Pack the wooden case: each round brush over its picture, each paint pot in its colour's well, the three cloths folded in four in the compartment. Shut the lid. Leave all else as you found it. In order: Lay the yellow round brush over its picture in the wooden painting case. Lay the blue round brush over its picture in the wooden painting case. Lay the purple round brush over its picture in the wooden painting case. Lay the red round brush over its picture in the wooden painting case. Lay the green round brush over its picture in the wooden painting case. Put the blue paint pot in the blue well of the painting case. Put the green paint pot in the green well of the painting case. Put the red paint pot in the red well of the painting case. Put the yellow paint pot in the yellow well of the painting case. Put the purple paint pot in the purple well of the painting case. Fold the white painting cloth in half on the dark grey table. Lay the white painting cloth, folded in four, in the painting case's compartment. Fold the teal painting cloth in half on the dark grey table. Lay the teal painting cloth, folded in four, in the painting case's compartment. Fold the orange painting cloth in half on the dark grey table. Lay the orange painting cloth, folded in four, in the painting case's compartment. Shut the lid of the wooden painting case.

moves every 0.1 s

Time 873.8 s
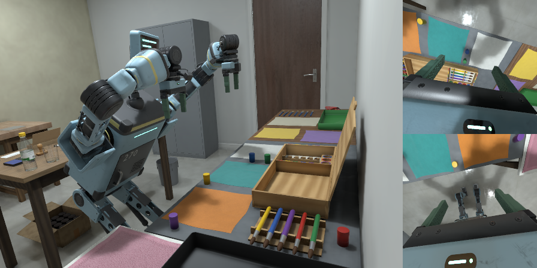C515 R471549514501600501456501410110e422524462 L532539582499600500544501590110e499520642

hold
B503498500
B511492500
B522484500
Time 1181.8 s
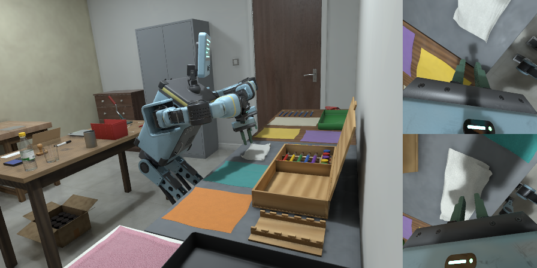C515 R552611601519598494403517481022e492556544 L569607656529595486407531519022e579548735

R507501505499484503500 L508493509502499505500
R506502505500483504500 L508494509502500505500
R507502504500483504500 L509494508502500505500
R507502504499484503500 L508493508502500505500
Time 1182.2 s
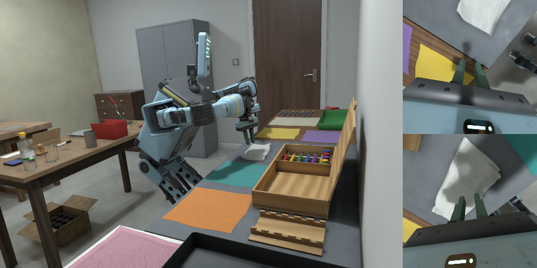C515 R555612602514599498410512457022e495557546 L572604659522597489405523519022e578548740

R507502505499484503500 L508493508502500505500
R507502505499484503500 L508494508502500505500
R507502505499484503500 L509495508503500505500
R507502505499484503500 L510494508503500505500
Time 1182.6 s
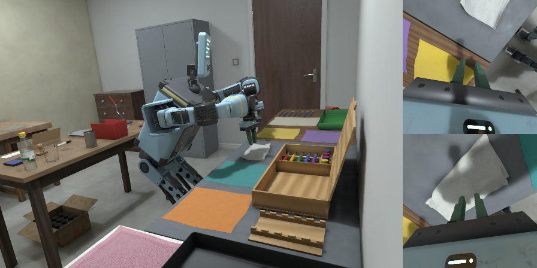C515 R558613605510600500423507436022e499558549 L576602663514599493403515520022e577548743

R507502505499484504500 L509494507502500505500
R507502505500484504500 L509494507502500505500
R507502504500484503500 L510494508503500505500
R507502504499484503500 L510494508503500505500
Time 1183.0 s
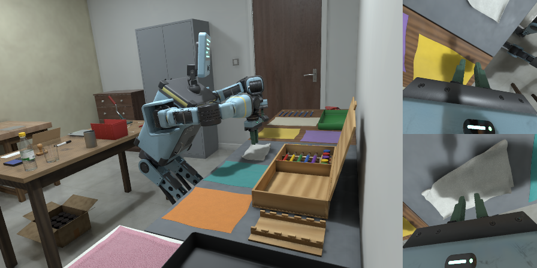C515 R561614606505600501438504421022e503559552 L580599665507600496403508521022e577548744

R507502504499485503500 L509495507502500504500
R506502504499486503500e507498509 L508496506502499504500
R504502503499489502500 L506497505502499504500
R503501502500493501500 L504498503
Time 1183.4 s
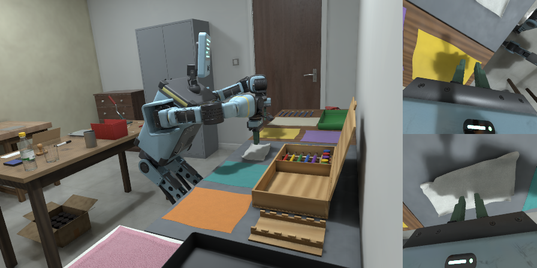C515 R564615608500600500457500410022e506559556 L584597668500600500402500520022e576548745

R502500501 L502499501
R501500500500499500500
R500500500
hold
hold
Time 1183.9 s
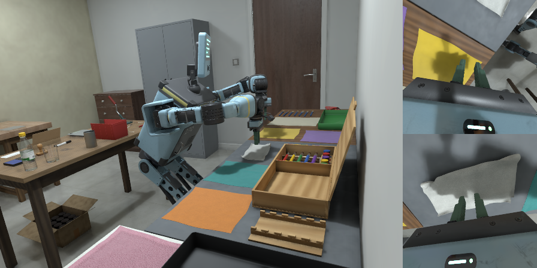C515 R564615608500600500459500409022e506559557 L584597668501600500402501520022e576548745

R500502500500500500536
R500505499
R499508498
R499510497500501500500
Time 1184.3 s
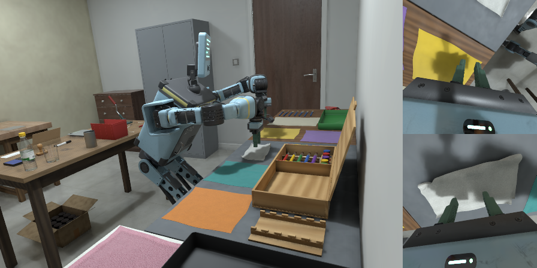C515 R564617608500600500459500409058e506561556 L584597668501600500402501520022e576548745

R499511497
R499512498
R499512498
R499511499
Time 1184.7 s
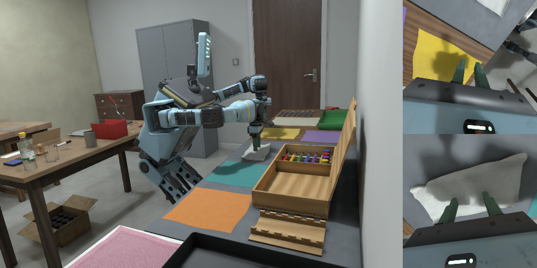C515 R564622607500600500458500409058e506563556 L584597668501600500402501520022e576548745

R500510499
R500509500
R500506500
R500504500
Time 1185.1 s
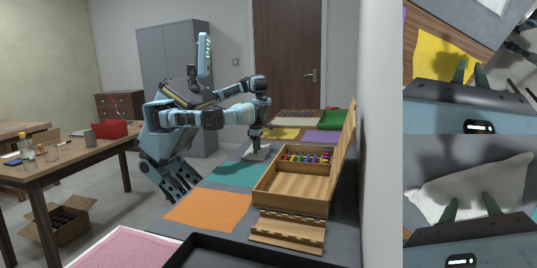C515 R563625607500600500458500409058e506565555 L584597668501600500402501520022e576548745

hold
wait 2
R500501500
R500502500
R500503500
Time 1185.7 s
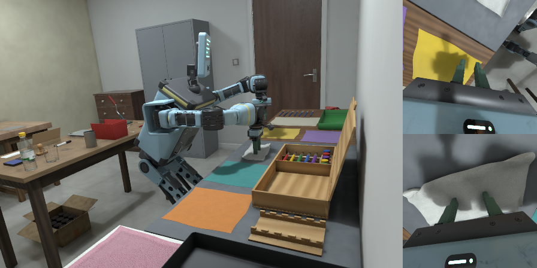C515 R564626607500600500458500409057e506566555 L584597668501600500402501520022e576548745

R500504500
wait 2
R500504500500501501497
hold
R500504500499500500497
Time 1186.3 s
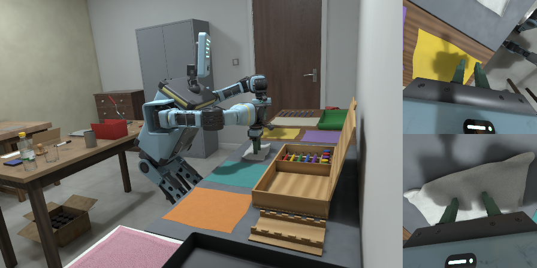C515 R564626607500600500457500410055e506566555 L584597668501600500402501520022e576548745

hold
R499504499500500501497
R499504499500500501500
R499504499500500500497
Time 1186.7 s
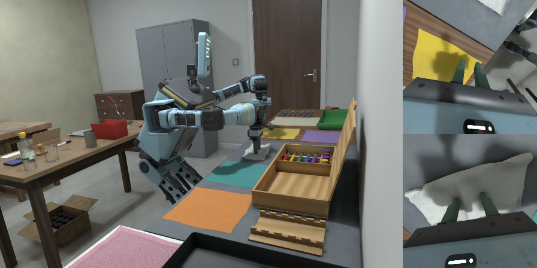C515 R564626607500600500458500409049e506566555 L584597668501600500402501520022e576548745

hold
R500504500499500501497
hold
R499504500500500501497
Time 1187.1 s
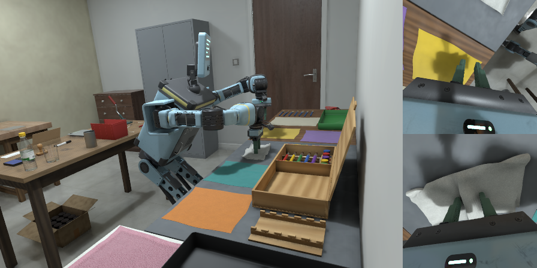C515 R564626607500600500458500409043e506566556 L584597668501600500402501520022e576548745

R499504499
R499504499500500500497
hold
R499504499500500501497
